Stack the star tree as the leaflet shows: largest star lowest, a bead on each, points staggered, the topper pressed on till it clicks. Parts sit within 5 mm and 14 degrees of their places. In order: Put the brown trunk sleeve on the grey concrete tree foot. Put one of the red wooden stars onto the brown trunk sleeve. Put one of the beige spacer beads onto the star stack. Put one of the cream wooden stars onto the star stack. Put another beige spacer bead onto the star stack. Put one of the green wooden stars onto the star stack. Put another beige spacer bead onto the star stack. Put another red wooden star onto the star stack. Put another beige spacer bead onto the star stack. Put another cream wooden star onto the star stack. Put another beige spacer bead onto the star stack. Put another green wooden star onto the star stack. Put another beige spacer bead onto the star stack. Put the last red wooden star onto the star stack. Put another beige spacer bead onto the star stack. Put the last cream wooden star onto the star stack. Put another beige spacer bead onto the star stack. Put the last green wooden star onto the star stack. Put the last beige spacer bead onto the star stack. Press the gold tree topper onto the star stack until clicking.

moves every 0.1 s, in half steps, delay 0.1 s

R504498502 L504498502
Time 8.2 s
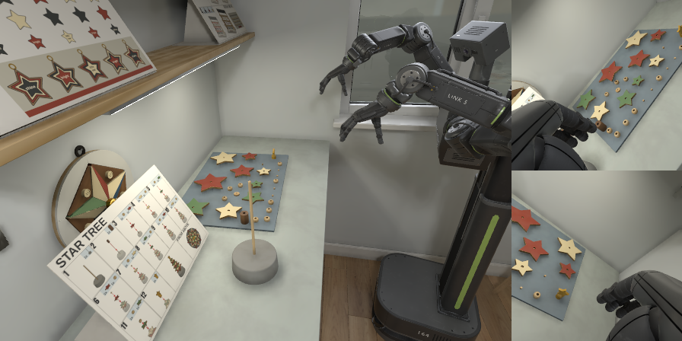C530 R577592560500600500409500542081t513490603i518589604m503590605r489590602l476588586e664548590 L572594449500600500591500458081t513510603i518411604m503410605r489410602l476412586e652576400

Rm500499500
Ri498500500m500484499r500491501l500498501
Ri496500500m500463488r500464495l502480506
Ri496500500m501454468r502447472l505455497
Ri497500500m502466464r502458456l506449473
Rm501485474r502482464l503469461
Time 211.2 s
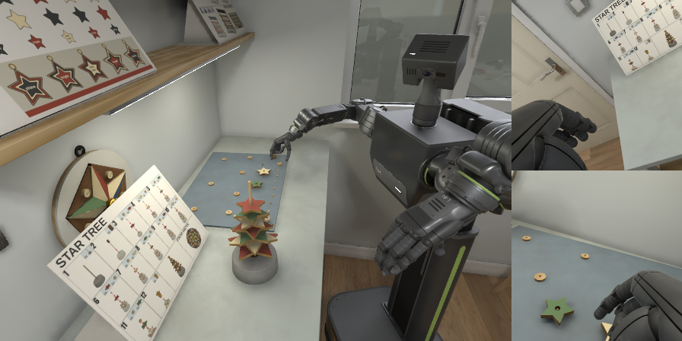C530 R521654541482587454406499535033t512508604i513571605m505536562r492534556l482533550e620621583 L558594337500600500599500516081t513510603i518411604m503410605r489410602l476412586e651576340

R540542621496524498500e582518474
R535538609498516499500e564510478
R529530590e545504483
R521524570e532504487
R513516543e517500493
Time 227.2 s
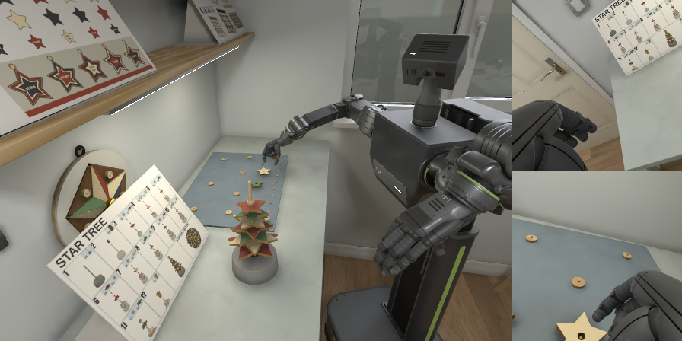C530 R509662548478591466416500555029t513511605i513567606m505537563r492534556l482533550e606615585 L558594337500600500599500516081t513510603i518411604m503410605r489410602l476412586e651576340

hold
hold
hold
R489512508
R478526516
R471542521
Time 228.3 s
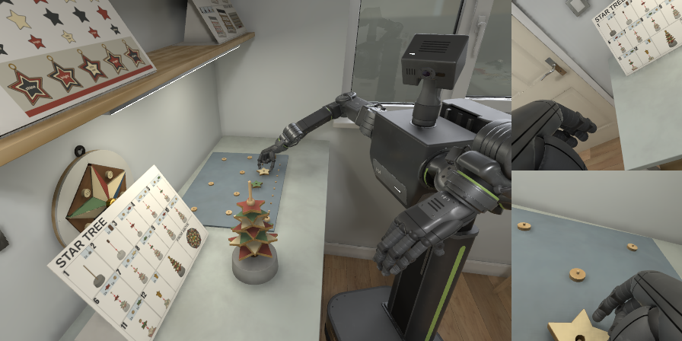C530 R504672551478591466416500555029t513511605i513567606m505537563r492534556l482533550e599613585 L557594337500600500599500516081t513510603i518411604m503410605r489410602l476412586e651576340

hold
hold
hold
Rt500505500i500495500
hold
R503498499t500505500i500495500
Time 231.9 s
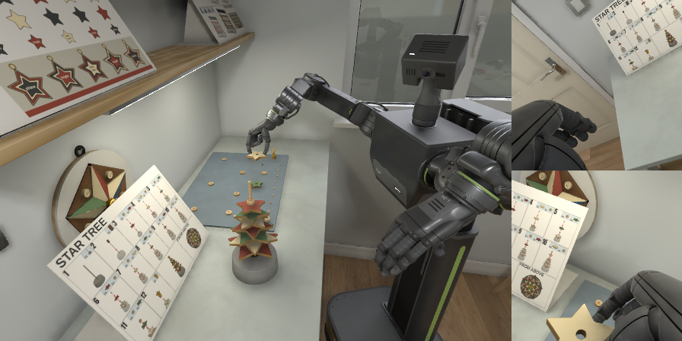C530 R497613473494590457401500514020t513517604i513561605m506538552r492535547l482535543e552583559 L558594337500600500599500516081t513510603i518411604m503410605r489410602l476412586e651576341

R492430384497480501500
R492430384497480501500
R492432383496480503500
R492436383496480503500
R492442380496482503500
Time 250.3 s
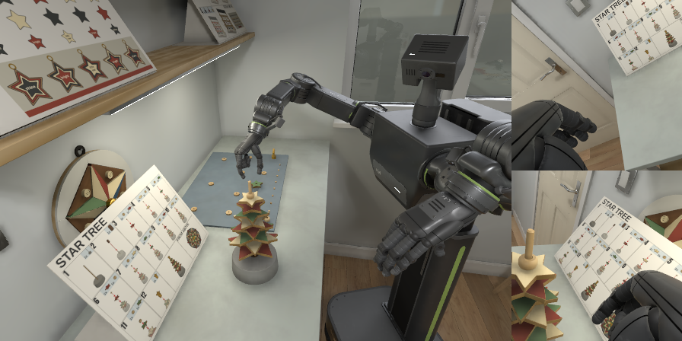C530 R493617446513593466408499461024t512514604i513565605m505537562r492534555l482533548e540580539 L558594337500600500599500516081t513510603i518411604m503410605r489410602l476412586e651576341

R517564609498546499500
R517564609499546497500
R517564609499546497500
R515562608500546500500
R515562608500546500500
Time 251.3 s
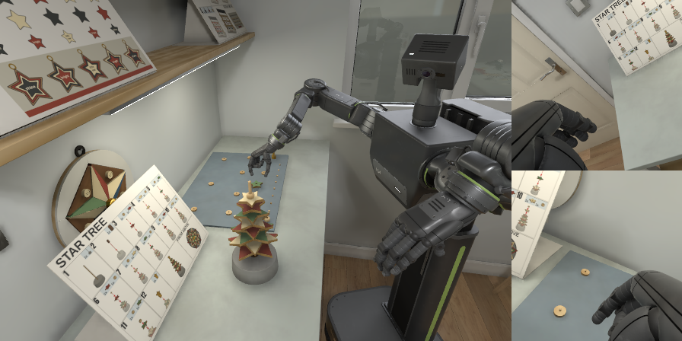C530 R498644491489592462404499527024t512514604i513565605m505537562r492534556l482533550e559594569 L558594337500600500599500516081t513510603i518411604m503410605r489410602l476412586e651576340

R515564608500542500500
R513560602500534500500
R514554593500524500500
R510544578500514500500
R510536562
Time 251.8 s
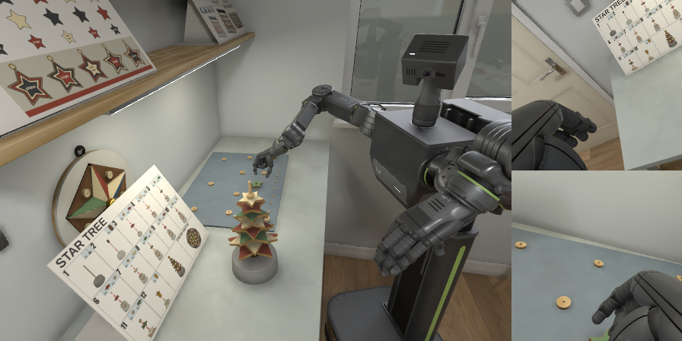C530 R500658515478591465415500553024t512514604i513565605m505537562r492534556l482533550e574604579 L558594337500600500599500516081t513510603i518411604m503410605r489410602l476412586e651576340

R506522540
hold
hold
hold
hold
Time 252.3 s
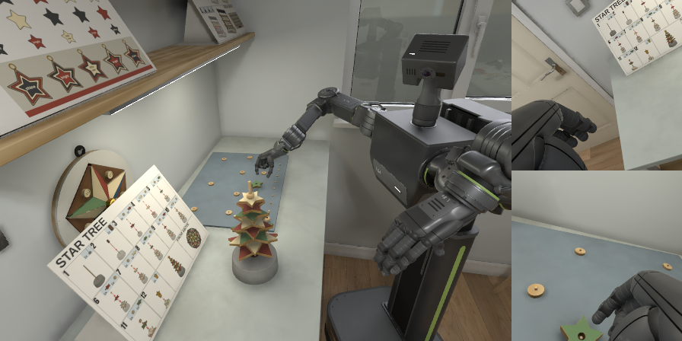C530 R501662521478591466416500555024t512514604i513565605m505537562r492534556l482533550e578606580 L557594337500600500599500516081t513510603i518411604m503410605r489410602l476412586e651576340

hold
hold
R501500498
hold
hold
R503498499
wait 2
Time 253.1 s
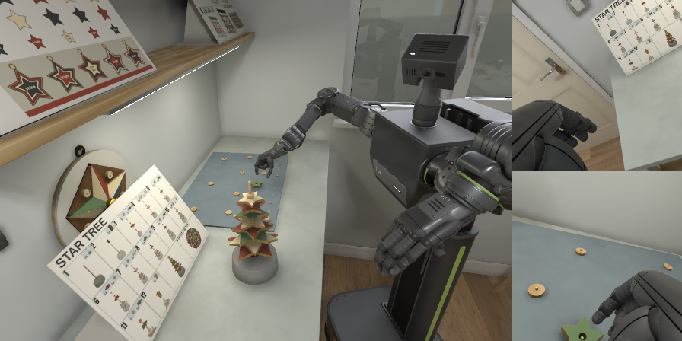C530 R501662521478591466416500555024t512514604i513565605m505537562r492534556l482533550e577606580 L557594337500600500599500516081t513510603i518411604m503410605r489410602l476412586e651576340

hold
R493508505
R485518510
R477530517
R474536520
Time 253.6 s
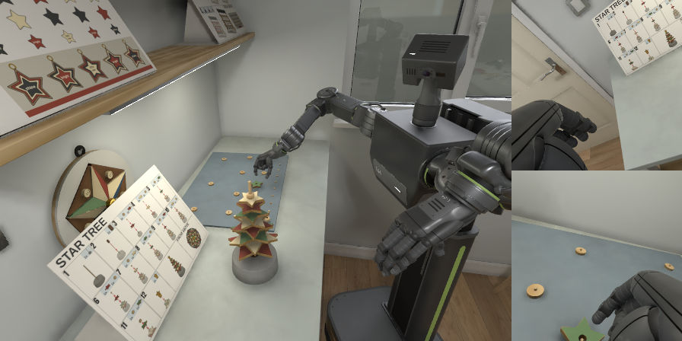C530 R499664522478591466416500555024t512514604i513565605m505537562r492534556l482533550e576606580 L557594337500600500599500516081t513510603i518411604m503410605r489410602l476412586e651576340

R477542517
R484544512
R494540508
R498532504
R502518501
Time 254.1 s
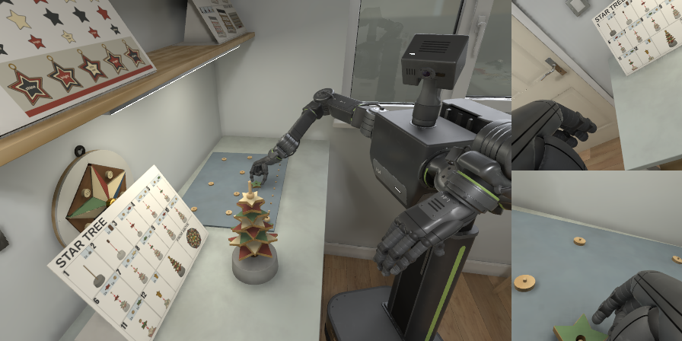C530 R495672524478591466416500555024t512514604i513565605m505537562r492534556l482533550e574607579 L557594337500600500599500516081t513510603i518411604m503410605r489410602l476412586e651576340

R502508501
hold
hold
Rt500503500i500497500
R502500501t500505500i500495500
Ri500495500
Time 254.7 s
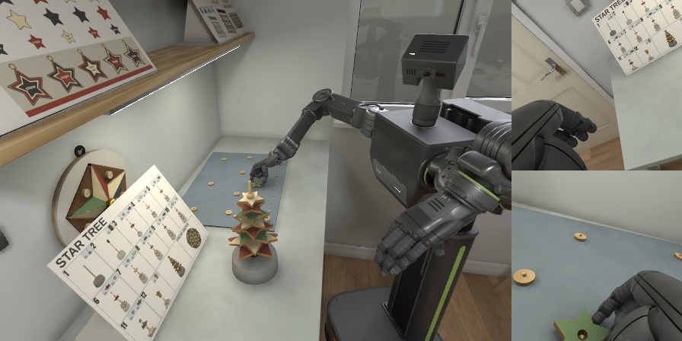C530 R495674524478591466416500555021t512516604i513562605m506537562r492534556l482533550e573607578 L558594337500600500599500516081t513510603i518411604m503410605r489410602l476412586e651576340

Rt500504500i500495500
Rt500504500i500495500
Rt500502500i500497500
Rt501507499i501492498m500500499r500500499l500500499
Rt501513497i502486496m500500497r500500497l500500498
Rt501515496i502485496
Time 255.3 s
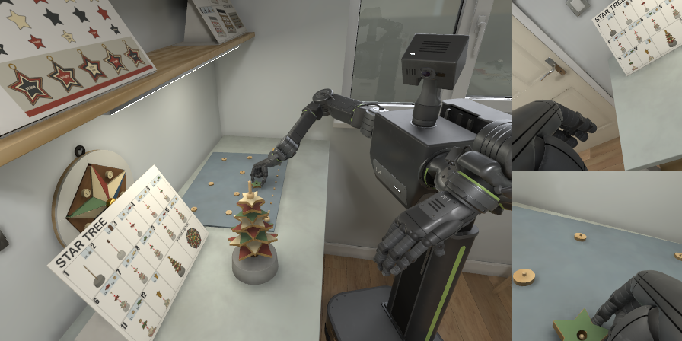C530 R495674524478591466416500555016t512519605i513558605m506537562r492534555l482533549e573607578 L558594337500600500599500516081t513510603i518411604m503410605r489410602l476412586e651576340

Rt502517496i502485496m500500497l500500498
R502496501m500500497r500500498l501500498
R502486501r500500498
R502470501t501515496m500500497r500500498l500500498
R501448498
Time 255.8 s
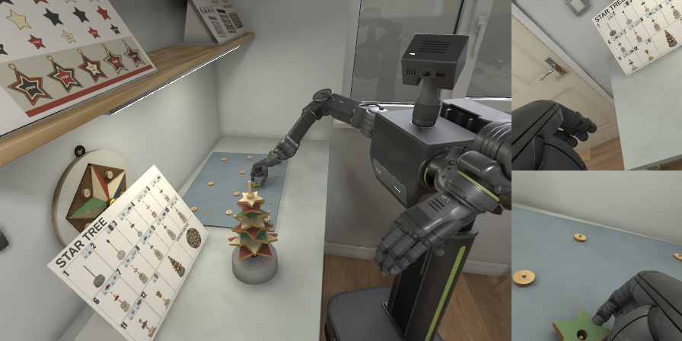C530 R495673525478591466416500555015t513520604i513558605m506537557r492533551l483533546e573607578 L557594337500600500599500516081t513510603i518411604m503410605r489410602l476412586e651576340

R500430491500498500500m500500498r500500498l500500498
R500416475500494500500m500500498r500500498l500501498
R500408457500486500500
R498408431498476499500
R497412412498468499500m500501499r500501499l500501499
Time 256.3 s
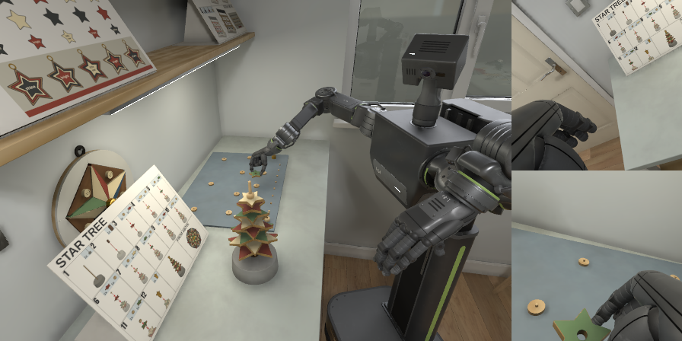C530 R495657520479591465414500551015t512520604i513558605m506537554r492533549l482534543e575605579 L558594337500600500599500516081t513510603i518411604m503410605r489410602l476412586e651576340

R496414401497462501500
R497416396497456501500
R498416394497454501500
R497416392497454501500r499501499
R497416392497454501500e446450453
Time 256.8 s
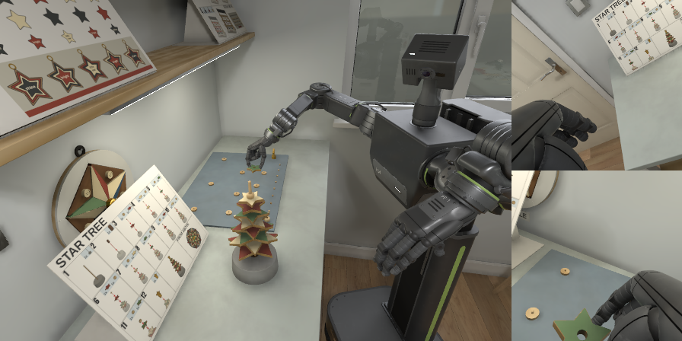C530 R494639498491591460403500524016t512520604i513558605m506538553r492534548l482535543e565598574 L557594337500600500599500516081t513510603i518411604m503410605r489410602l476412586e651576340

R497416392496454500500
R497416392496454500500
R497416392496454500500
R497416392497454501500
R495416391497454501500
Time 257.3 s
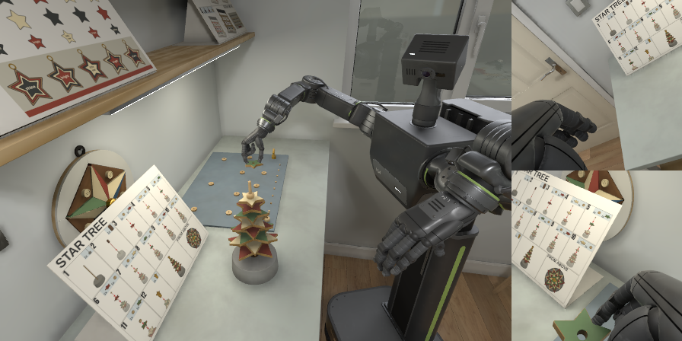C530 R493622474505590457401501490016t512520604i513558605m506538553r491535547l482535543e554588563 L558594337500600500599500516081t513510603i518411604m503410605r489410602l476412586e651576340

R495416391497454501500
R497416392496454500500e450468415
R497416392496454500500e452472407
R498420390496454500500e454476399
R498424385497456501500
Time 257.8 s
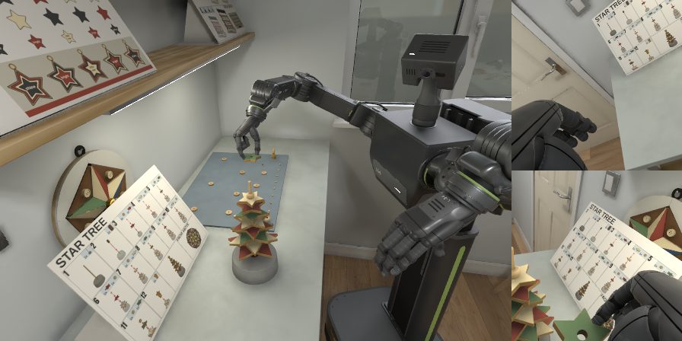C530 R492604451520590461410501457016t512520604i513558605m506538553r491535547l482535543e543581545 L557594337500600500599500516081t513510603i518411604m503410605r489410602l476412586e651576341

R497432383496460503500
R498448385496468503500
R498464390497476501500
R499484404497486501500
R500500423
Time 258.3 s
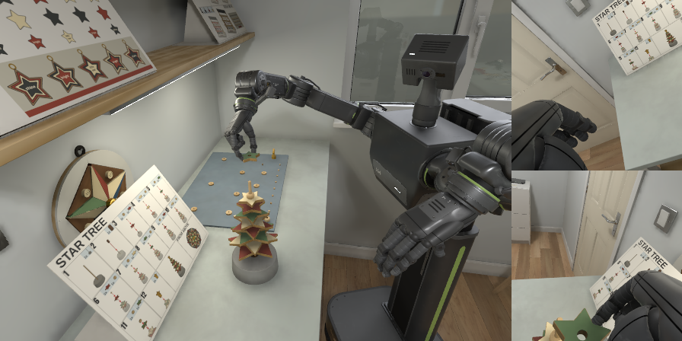C530 R492592424530589467424501434016t512520604i513558605m506538553r491535547l482535543e534577515 L558594337500600500599500516081t513510603i518411604m503410605r489410602l476412586e651576341

R500520445
R500534466
R500542482
R501542494
R502528501
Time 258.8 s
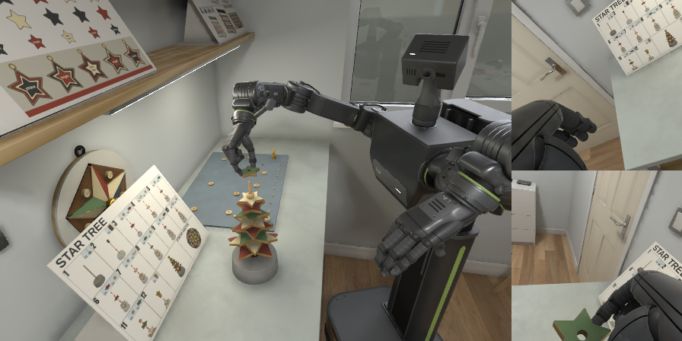C530 R491598416530589466425500434016t512520604i513558605m506538553r491535547l482535543e533579509 L558594337500600500599500516081t513510603i518411604m503410605r489410602l476412586e651576341

R503514504
hold
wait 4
R502498505
hold
hold
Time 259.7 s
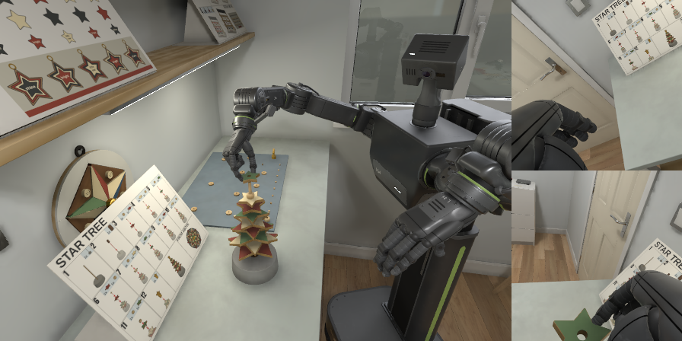C530 R491601416530589466425500434016t512520604i513558605m506538553r491535547l482535543e533581510 L558594337500600500599500516081t513510603i518411604m503410605r489410602l476412586e651576341

hold
R503500504
R504504502504500502500
R504508502507502504500
R503510499
R504510502
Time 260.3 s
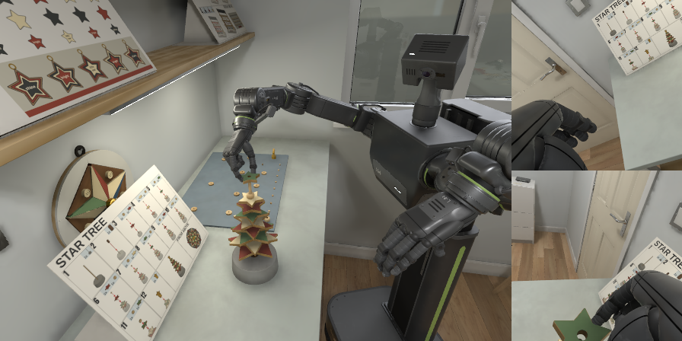C530 R491602416528590468424501435016t512520604i513558605m506538553r491535547l482535543e533581510 L558594337500600500599500516081t513510603i518411604m503410605r489410602l476412586e651576341

R504510502
R503510504501500503500
R501508503
Re501496498
hold
